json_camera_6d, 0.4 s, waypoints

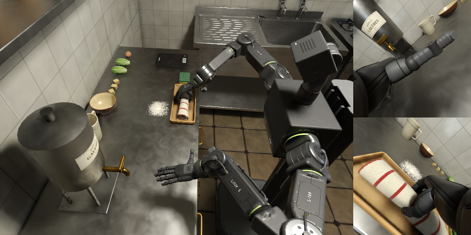R 43 -94 1235, -2 70 72, -100 -1 -2, 40, tips 14 13 104, 17 66 105, 3 65 106, -11 63 103, -23 60 92. L 9 233 839, -23 66 71, 97 20 13, 81, tips 104 -10 31, 23 -121 81, 4 -129 85, -14 -120 85, -33 -101 74. Base. Camera 1759, 1 -69 -72
{"right": {"position": [0.043, -0.094, 1.235], "rotation": [0.007, 0.717, -0.697, -1.000, -0.012, -0.022], "gripper": 0.040, "thumb": [0.014, 0.013, 0.104], "index": [0.017, 0.066, 0.105], "middle": [0.003, 0.065, 0.106], "ring": [-0.011, 0.063, 0.103], "little": [-0.023, 0.060, 0.092]}, "left": {"position": [0.009, 0.233, 0.839], "rotation": [0.062, -0.721, 0.690, 0.971, 0.203, 0.126], "gripper": 0.081, "thumb": [0.104, -0.010, 0.031], "index": [0.023, -0.121, 0.081], "middle": [0.004, -0.129, 0.085], "ring": [-0.014, -0.120, 0.085], "little": [-0.033, -0.101, 0.074]}, "base": [0.000, 0.000, 0.000]}

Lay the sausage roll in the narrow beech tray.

{"right": {"position": [0.048, -0.090, 1.239], "rotation": [0.006, 0.716, -0.698, -1.000, -0.006, -0.015], "gripper": 0.025, "thumb": [0.014, 0.034, 0.100], "index": [0.017, 0.054, 0.104], "middle": [0.003, 0.058, 0.104], "ring": [-0.011, 0.059, 0.102], "little": [-0.023, 0.060, 0.092]}, "left": {"position": [0.008, 0.232, 0.840], "rotation": [0.061, -0.720, 0.691, 0.971, 0.204, 0.126], "gripper": 0.081, "thumb": [0.104, -0.009, 0.031], "index": [0.023, -0.120, 0.081], "middle": [0.004, -0.129, 0.085], "ring": [-0.015, -0.120, 0.083], "little": [-0.033, -0.101, 0.074]}, "base": [0.000, 0.000, 0.000]}
